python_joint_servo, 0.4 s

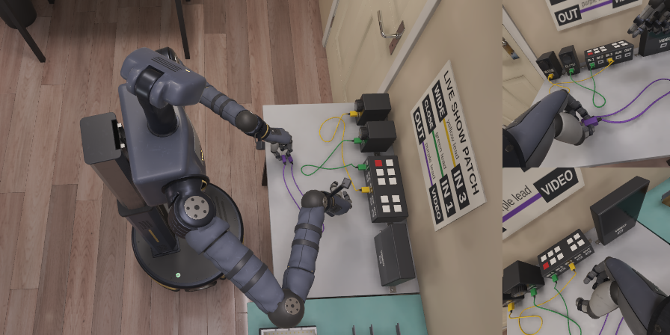R joints 71 59 -88 120 41 -59 150, 547 -173 966, 36 70 -62, 54 -70 -47, 18, tips 15 24 124, 15 70 125, 6 44 74, -10 41 66, -22 39 59. L joints 11 27 -49 125 0 -71 67, 419 24 861, 8 -37 -92, -100 -3 -8, 0, tips 15 -35 124, 16 -57 125, 6 -44 69, -10 -40 61, -21 -39 55. Torso joints 735. Base. Camera 109 -556 2322, 12 36 -93, 97 -24 3
right.servo_j([1.237, 1.032, -1.540, 2.088, 0.711, -1.032, 2.623])
right.gripper.move(0.018)
right.move_thumb(0.015, 0.024, 0.124)
right.move_index(0.015, 0.070, 0.125)
right.move_middle(0.006, 0.044, 0.074)
right.move_ring(-0.010, 0.041, 0.066)
right.move_little(-0.022, 0.039, 0.059)
left.servo_j([0.190, 0.467, -0.859, 2.185, 0.004, -1.246, 1.178])
left.gripper.move(0.000)
left.move_thumb(0.015, -0.035, 0.124)
left.move_index(0.016, -0.057, 0.125)
left.move_middle(0.006, -0.044, 0.069)
left.move_ring(-0.010, -0.040, 0.061)
left.move_little(-0.021, -0.039, 0.055)
torso.move(0.735)
base.move(0.000, 0.000, 0.000)

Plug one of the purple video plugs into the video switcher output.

right.servo_j([1.237, 1.033, -1.540, 2.088, 0.711, -1.031, 2.623])
right.gripper.move(0.017)
right.move_little(-0.021, 0.039, 0.059)
left.servo_j([0.315, 0.554, -0.944, 2.074, 0.009, -0.694, 0.992])
left.move_thumb(0.017, -0.052, 0.118)
left.move_index(0.019, -0.041, 0.119)
left.move_middle(0.006, -0.044, 0.065)
left.move_ring(-0.010, -0.041, 0.057)
left.move_little(-0.021, -0.040, 0.052)
